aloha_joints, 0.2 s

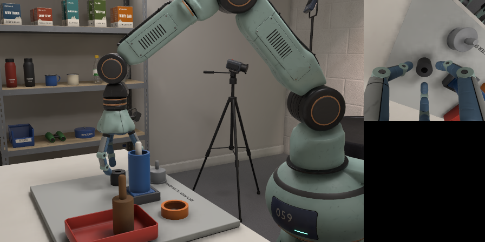R joints 32 26 94 6 52 -117, 426 -272 65, -1 0 -100, 14 99 0, 55, tips 0 -35 146, 30 17 146, -31 18 147. Torso joints 229. Base. Camera 891 564 367, -62 -76 -19, -78 63 0
[0.557, 0.452, 1.639, 0.111, 0.916, -2.046, 0.39, 0.000, -0.035, 0.146, 0.030, 0.017, 0.146, -0.031, 0.018, 0.147, 0.229, 0.000, 0.000, 0.000]

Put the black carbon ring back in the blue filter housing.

[0.554, 0.465, 1.653, 0.113, 0.889, -2.047, 0.39, 0.000, -0.036, 0.146, 0.031, 0.017, 0.146, -0.032, 0.018, 0.147, 0.229, 0.000, 0.000, 0.000]
